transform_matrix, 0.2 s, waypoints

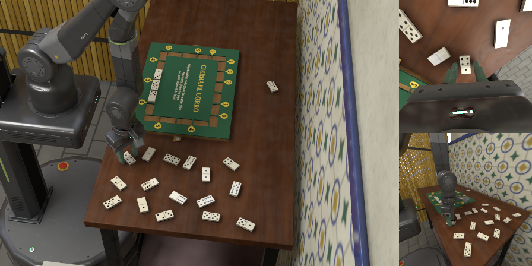R 312 -117 23, 0 0 -100, -68 -73 0, 38. Base. Camera 659 -1175 1373, -8 66 -75, 99 13 1
matrix: 0.734 -0.680 -0.002 0.312 -0.680 -0.734 0.000 -0.117 -0.001 0.001 -1.000 0.023; gripper: 0.038
base: 0.000 0.000 0.000

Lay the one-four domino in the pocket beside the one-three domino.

matrix: 0.732 -0.681 0.000 0.312 -0.681 -0.732 -0.001 -0.117 0.001 0.001 -1.000 0.019
